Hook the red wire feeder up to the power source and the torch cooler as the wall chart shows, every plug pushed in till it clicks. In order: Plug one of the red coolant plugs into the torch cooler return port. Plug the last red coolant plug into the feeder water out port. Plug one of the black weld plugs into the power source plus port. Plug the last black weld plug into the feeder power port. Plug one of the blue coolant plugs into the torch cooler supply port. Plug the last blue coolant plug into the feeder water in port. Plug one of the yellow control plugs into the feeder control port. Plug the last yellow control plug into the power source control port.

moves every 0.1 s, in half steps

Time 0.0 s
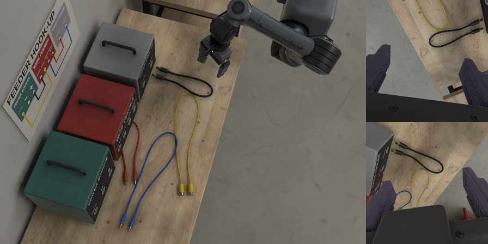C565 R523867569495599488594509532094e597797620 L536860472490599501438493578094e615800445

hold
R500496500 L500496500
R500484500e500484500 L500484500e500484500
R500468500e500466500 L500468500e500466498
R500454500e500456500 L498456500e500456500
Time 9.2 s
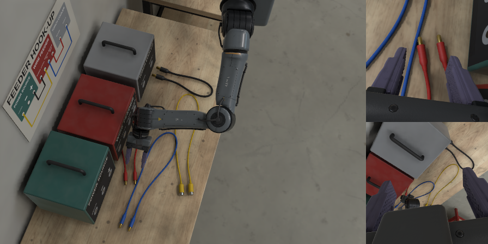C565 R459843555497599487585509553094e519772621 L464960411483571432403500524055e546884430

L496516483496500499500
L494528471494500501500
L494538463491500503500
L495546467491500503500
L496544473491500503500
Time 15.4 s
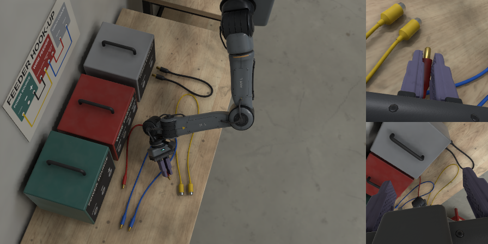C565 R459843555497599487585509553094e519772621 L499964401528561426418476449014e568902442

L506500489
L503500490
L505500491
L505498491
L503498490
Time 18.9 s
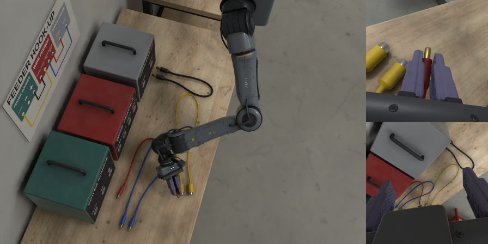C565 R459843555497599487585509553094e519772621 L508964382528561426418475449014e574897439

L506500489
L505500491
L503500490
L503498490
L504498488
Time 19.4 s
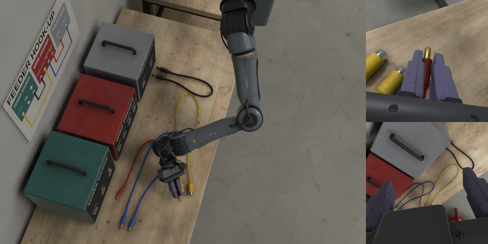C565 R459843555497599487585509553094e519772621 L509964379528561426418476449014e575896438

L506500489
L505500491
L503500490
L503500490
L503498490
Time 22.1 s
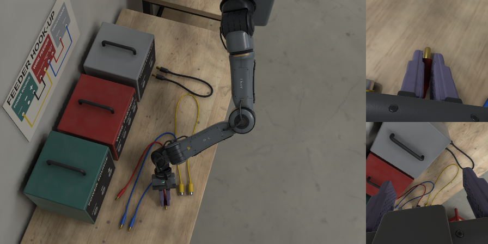C565 R459843555497599487585509553094e519773621 L497974373507571430400501490014e567891433

hold
hold
hold
hold
hold
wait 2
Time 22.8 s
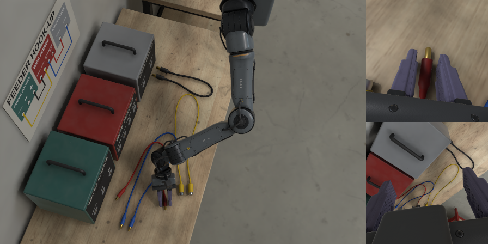C565 R459843555497599487585509553094e519773621 L496975373508571430401501490028e566892433

L500490500
L498476500
L492458501500504500500
L482444501498508500500
L457436506494516497500
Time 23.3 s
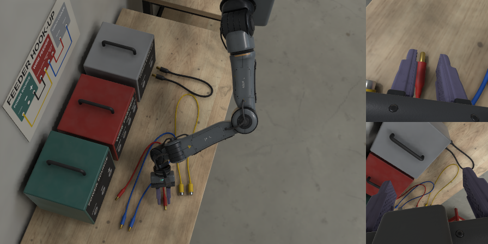C565 R459843555497599487585509553094e519773621 L494966373505570429400500493028e569890433

L430436510493526495500
L405448516491536495500
L391464522490544497500e455462477
L393486528494548501500
L400508535497548504500
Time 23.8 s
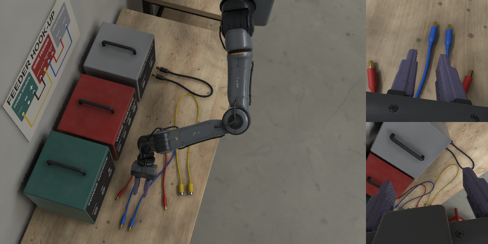C565 R459843555497599487585509553094e519772621 L471954377485565426403504524028e559880427

L411520537499546506500
L426526535501540506500
L449524527503530505500
L469516518503520505500
L487508508
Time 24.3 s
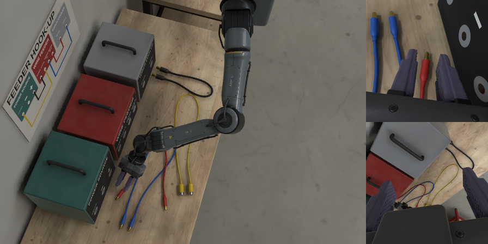C565 R459843555497599487585509553094e519772621 L451959386456564437418500557028e553879426

hold
hold
L500500500
L500502500
L498510498
L497522493
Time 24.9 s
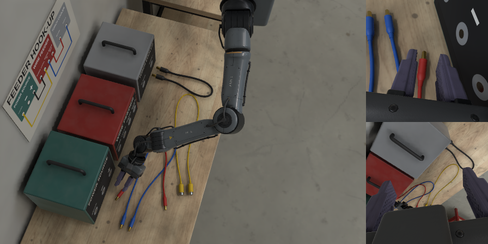C565 R459843555497599487585509553094e519772621 L450961386455564438419499558028e553880427

L493538491
L492548489498502500500
L495550493
L499542496500500500500
L498530498
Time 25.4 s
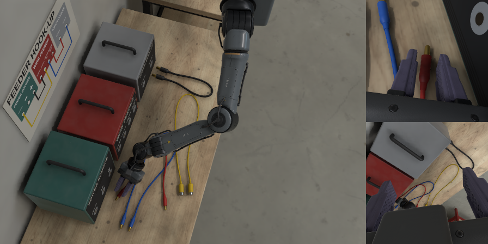C565 R459843555497599487585509553094e519772621 L449973384455564438419500559028e548888432

L500518498
hold
L500502500
L500500500500500500472
hold
hold
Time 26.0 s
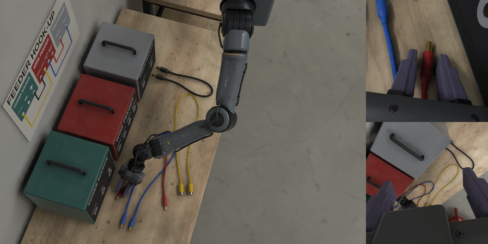C565 R459843555497599487585509553094e519772621 L449975384455564438419500559028e547889433

hold
hold
hold
hold
hold
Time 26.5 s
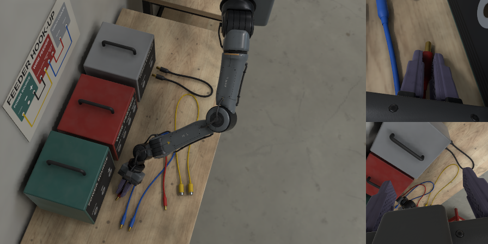C565 R459843555497599487585509553094e519772621 L449975384455564438419500559014e547889433

L505496507
L514490516
L526480528
L536472540
L547466550
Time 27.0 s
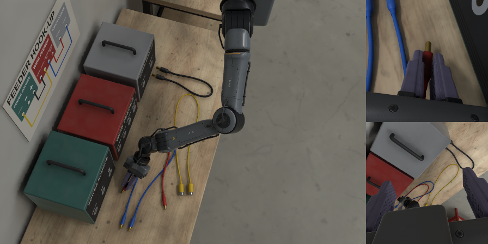C565 R459843555497599487585509553094e519772621 L456970391455564438419500559014e553884429

L552462558e539446471
L553458567498506500500e531434470
L549456574496512499500
L546454584494522497500
L543454593494530497500
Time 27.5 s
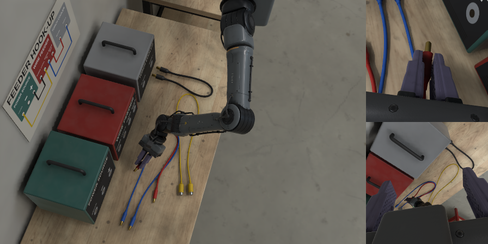C565 R459843555497599487585509553094e519773621 L469957412448562442427503569014e558862420

L541454601492536499500
L538456607490542499500
L538462611492544499500e492488497
L534470610496544501500
L530482612497542504500
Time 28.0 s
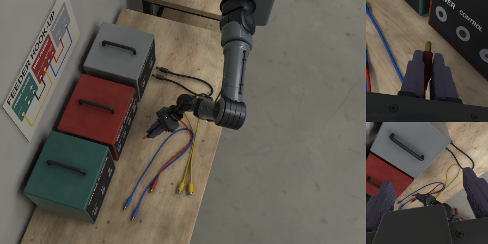C565 R459843555497599487585509553094e519772621 L479948443429560463459508591014e550848419

L525496615502544502500
L522510623506544501500
L520516624508544499500
L521520629509546497500
L519522626509546497500
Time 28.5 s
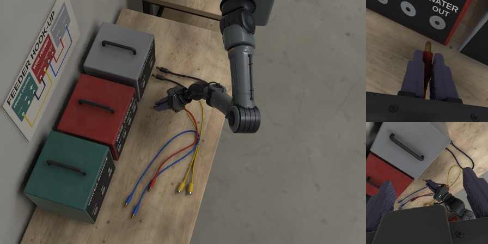C565 R459843555497599487585509553094e519772621 L485951477422562498500502600014e564863420

L516520620509542497500
L512520611507538495500
L497520589505530495500
L482520564504522499500
L474518541502512498500
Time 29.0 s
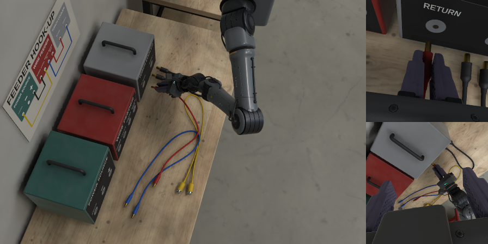C565 R459843555497599487585509553094e519772621 L485957501426564523527497596014e569875425

L470514522
L474510508500502500500
L485506504
L494502501
L498500502
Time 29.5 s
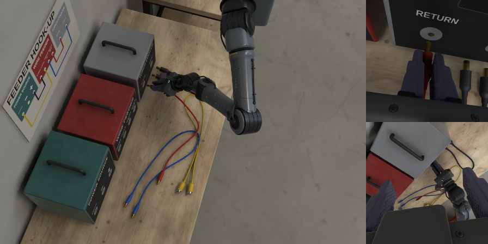C565 R459843555497599487585509553094e519772621 L480959503427564524528497596014e568881427

hold
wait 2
L498500502
L495500503500502498500
L493500505
L490500502
